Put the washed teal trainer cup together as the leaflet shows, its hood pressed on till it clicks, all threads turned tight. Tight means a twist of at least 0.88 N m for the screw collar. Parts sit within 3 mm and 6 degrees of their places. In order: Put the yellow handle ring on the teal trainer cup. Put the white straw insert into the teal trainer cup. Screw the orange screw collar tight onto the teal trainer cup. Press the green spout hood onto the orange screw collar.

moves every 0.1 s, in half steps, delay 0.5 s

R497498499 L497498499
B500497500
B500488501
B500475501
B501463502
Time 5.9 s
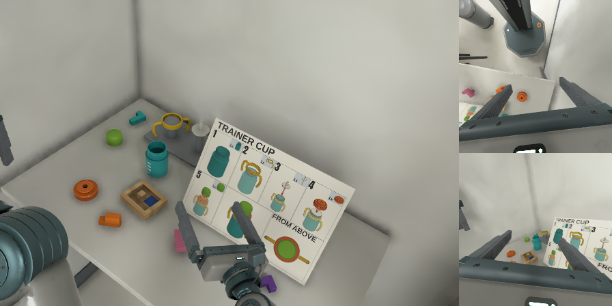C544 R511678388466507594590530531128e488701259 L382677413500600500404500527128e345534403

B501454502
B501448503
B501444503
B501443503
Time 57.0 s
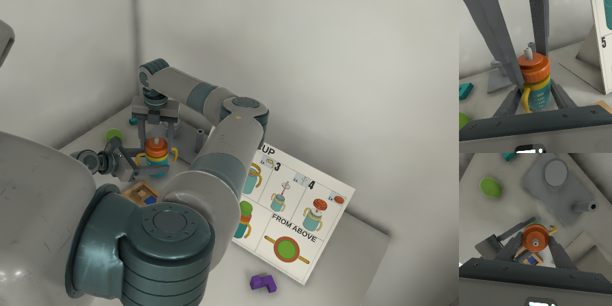C544 R473723476501600500599500485070e525638411 L477740479573543553559500419070e390714367

R501502497502646499500
R503504496502646499500
R503504496500646500500e492516498
R503504496500646500500
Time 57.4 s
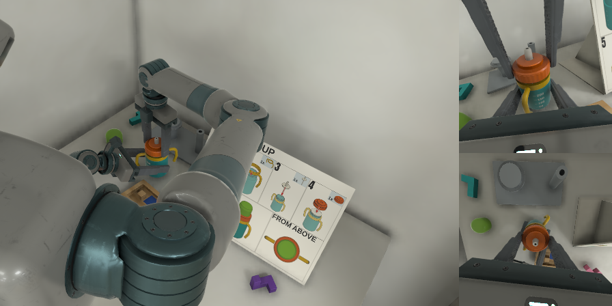C544 R473723476500600500559500419070e525641410 L477740479573543553558500419070e390714367

R503504496500646500500
R502504495500646500500 L499498498
R502504495500644500500
R502504495500644500500e490522494
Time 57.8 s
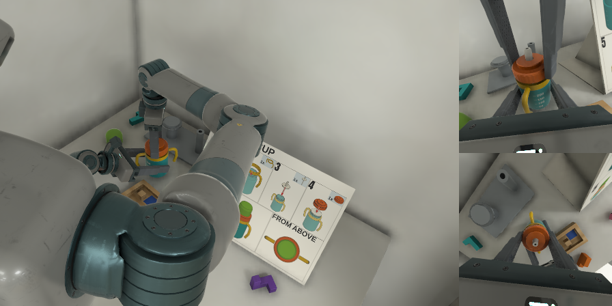C544 R473723477501600501480501402070e525644410 L477740479573542553558500419070e389714367

R500504496500644500500
R500504496500646500500
R500504496501646502500 L499498498
R499504494501646502500e489526492
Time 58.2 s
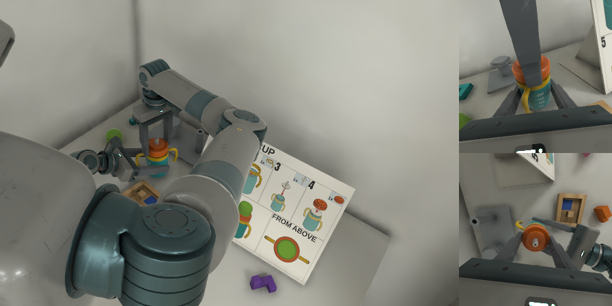C544 R473723477501600501414501449070e524647409 L477740479573543553558500419070e390714367

R500504496501646502500
R500504496503646501500
R498504496503644501500
R498504496503644501500e485526492
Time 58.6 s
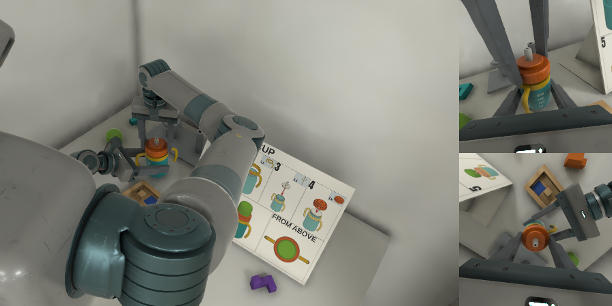C544 R473723477501600501404501528070e523651408 L477740479573542553558500419070e390714367

R498504496503638501500
R498504496503600501500
R498504496503556501514
hold
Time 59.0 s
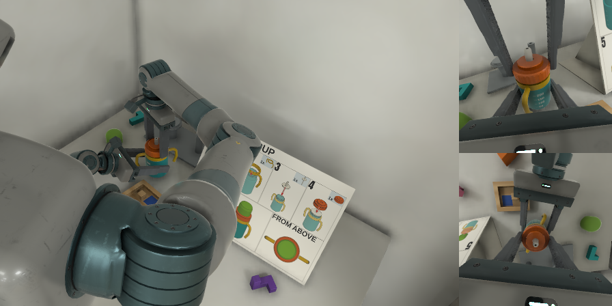C544 R473724477501600501447500585070e522654407 L477740479573542553559500419070e390714366

hold
hold
R501496497500492500500
R501498497500454500500
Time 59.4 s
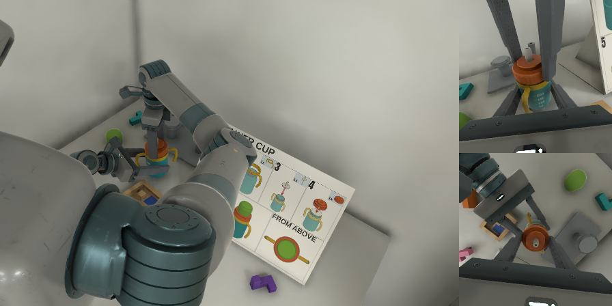C544 R473724476501600501524499597070e520658405 L477740479573542553559500419070e390714366

R501498497499410498500
R499498498499376498500e507472512
R499496498497362499500
R501496497497358499500
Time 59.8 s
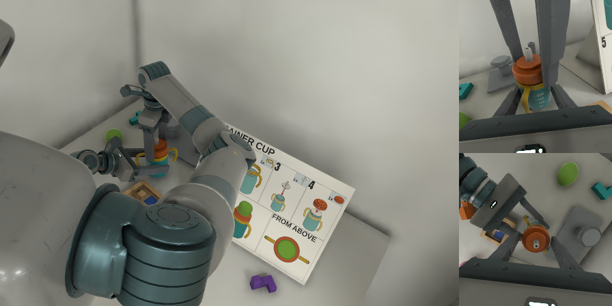C544 R473724476501600501529499596084e520659405 L477740479573543553559500419070e390714366

R501498497497358499500
R501496497499356498500e506472511
R499498498498356501500
R501496497497356499500
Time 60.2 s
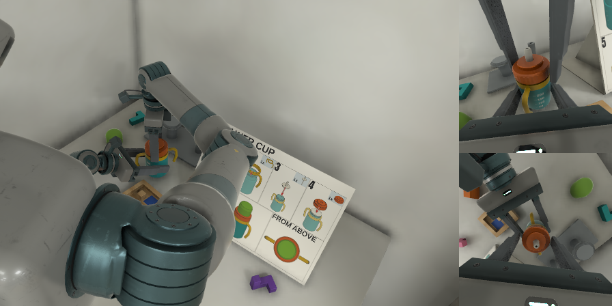C544 R473725476501600501490499599084e521657405 L477740479573543553559500419070e390714366

R501498497497358499500
R501498497499358498500e501474511
R499496498500356500500
R499496498500356500500
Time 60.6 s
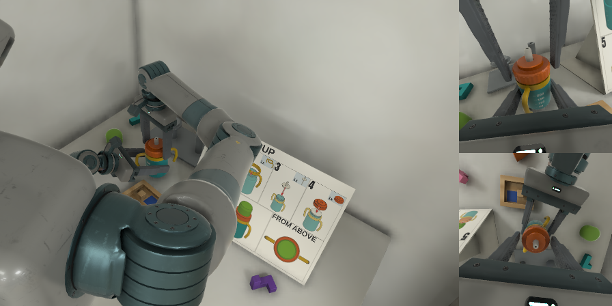C544 R473724476501600501414501551084e523651407 L477740479573543553559500419070e390714366

R498496496497356499500
R499498498499356498500
R499498498499356498500e496480509
R501498497499356498500
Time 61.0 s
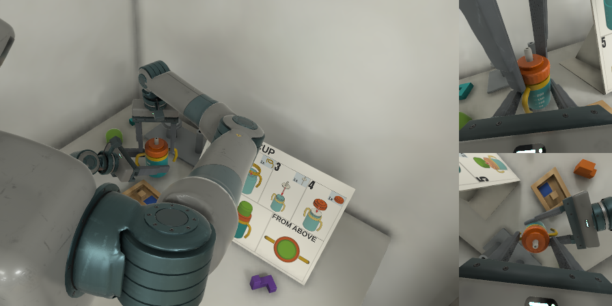C544 R473724476501600500402501482084e524648408 L477740479573543553559500419070e390714366

R501496497497358499500
R501498497497358499500
R501498497497358499500e496484505
R499496498500356500500
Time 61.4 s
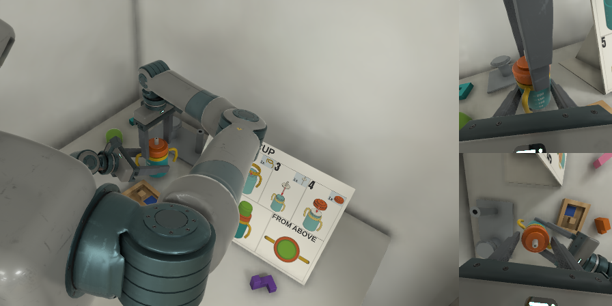C544 R473724476501600501456501410084e525644410 L477740479573543553559500419070e390714366

R499496498500356500500
R498498496500356500500
R501498497499364498500e496486505
R501498497499402498500
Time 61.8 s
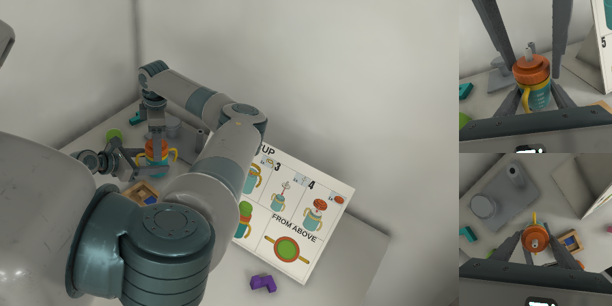C544 R473724476501600500527500404084e525642410 L477740479573543553559500419070e390714366

hold
hold
hold
hold
